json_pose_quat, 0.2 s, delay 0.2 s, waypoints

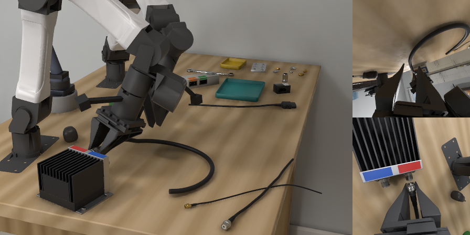R 252 -366 52, -38 -14 -91, -89 34 32, 19. L 334 -187 62, -20 -69 -70, 68 -61 40, 33. Camera 636 -1279 510, -21 91 -36, 97 23 1
{"right": {"position": [0.252, -0.366, 0.052], "rotation": [0.200, 0.573, -0.793, -0.058], "gripper": 0.019}, "left": {"position": [0.334, -0.187, 0.062], "rotation": [0.315, 0.867, 0.310, -0.230], "gripper": 0.033}}

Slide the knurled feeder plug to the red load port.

{"right": {"position": [0.250, -0.369, 0.051], "rotation": [0.200, 0.572, -0.793, -0.058], "gripper": 0.009}, "left": {"position": [0.334, -0.186, 0.062]}}
